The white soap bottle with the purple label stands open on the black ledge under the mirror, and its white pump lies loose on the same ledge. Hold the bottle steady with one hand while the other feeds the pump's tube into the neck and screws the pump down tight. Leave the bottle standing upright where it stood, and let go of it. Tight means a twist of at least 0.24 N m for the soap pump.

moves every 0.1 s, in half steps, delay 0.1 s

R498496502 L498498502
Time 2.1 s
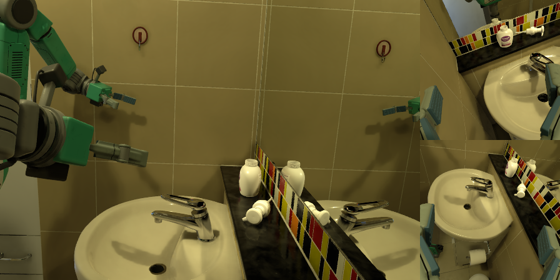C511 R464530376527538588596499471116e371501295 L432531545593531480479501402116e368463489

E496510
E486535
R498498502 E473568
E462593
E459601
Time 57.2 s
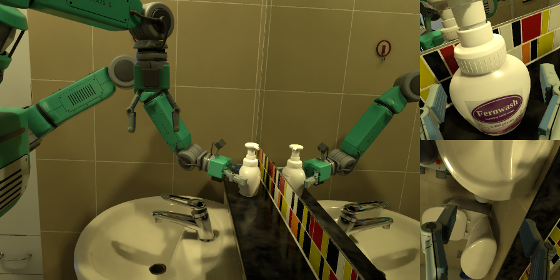C511 R473529434505600500599495509081e408471375 L538577504591513461460500408108e435503523

L468492509
L448484517
L431472522
L421460522
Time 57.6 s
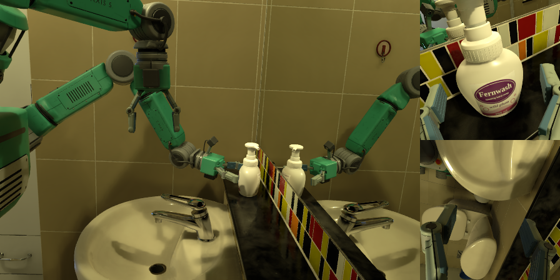C511 R474529434505600500599495509081e408471375 L530575507591513461460500408108e432500526

L420448516e444446517
L424440510e440444509
L438442505e444452505
L456456501
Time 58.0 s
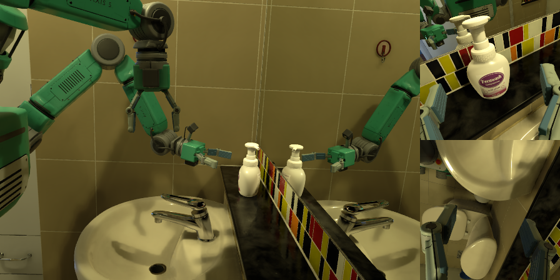C511 R473529434505600500599495509081e408471375 L514565511591513461461500408108e420488529

L474474499
L490486498
hold
hold
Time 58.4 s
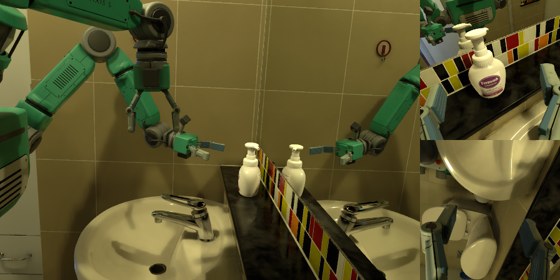C511 R473529434505600500599495509081e408471375 L510561511591513461460500408108e413483530

hold
hold
hold
L498496496
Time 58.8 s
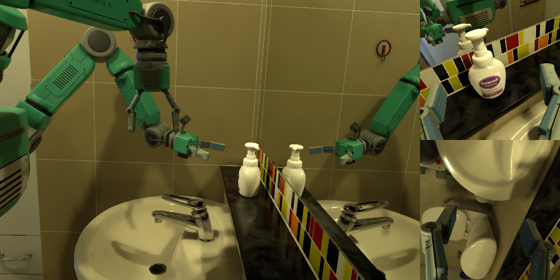C511 R473529434505600500599495509081e408471375 L510561511591513461460500408108e413483530

L498496494
hold
hold
hold
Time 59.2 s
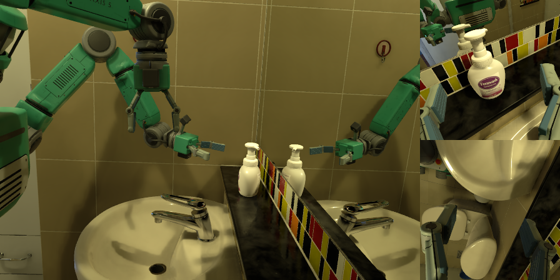C511 R473529434505600500599495509081e408471375 L510561511591513461460500408108e413483529

hold
hold
hold
hold
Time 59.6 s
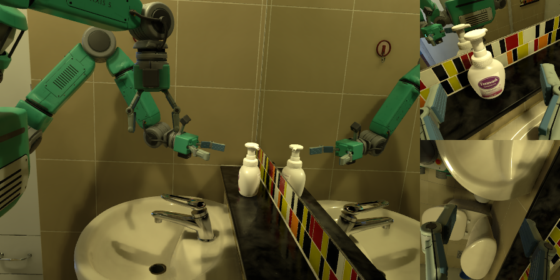C511 R473529434505600500599495509081e408471375 L510561511591513461460500408108e413483529

hold
hold
hold
hold
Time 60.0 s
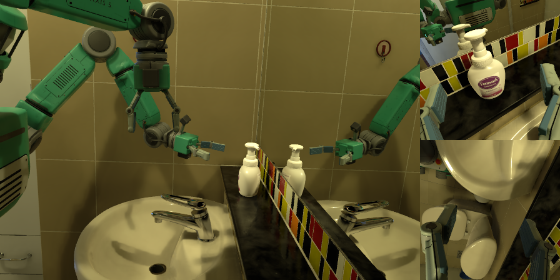C511 R473529434505600500599495509081e408471375 L510561511591513461460500408108e413483529

hold
hold
hold
hold
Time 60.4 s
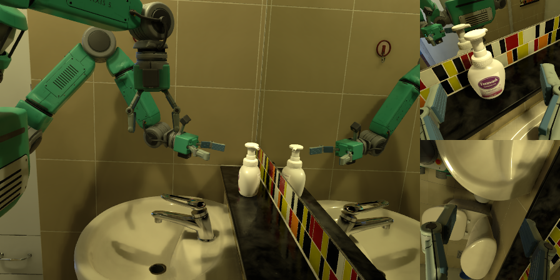C511 R473529434505600500599495509081e408471375 L510561511591513461460500408108e413483529

hold
hold
hold
hold
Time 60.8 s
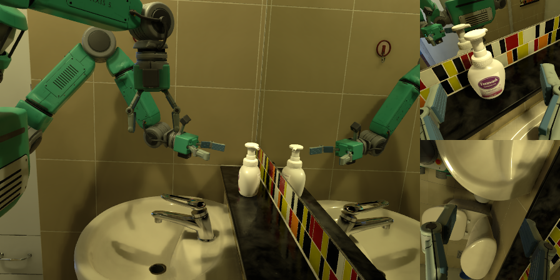C511 R473529434505600500599495509081e408471375 L510561511591513461460500408108e413483529

hold
hold
hold
hold
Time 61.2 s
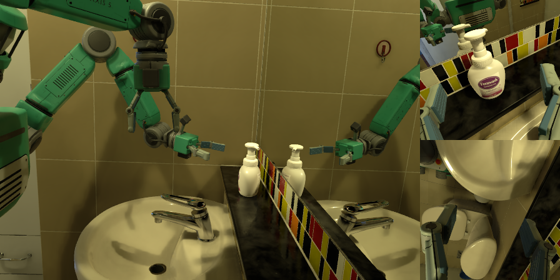C511 R473529434505600500599495509081e408471375 L510561511591513461460500408108e413483529

hold
hold
hold
hold
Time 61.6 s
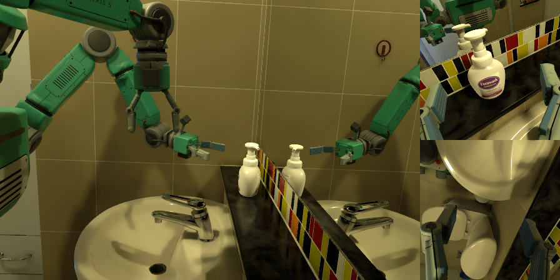C511 R473529434505600500599495509081e408471375 L510561511591513461460500408108e413483529

done
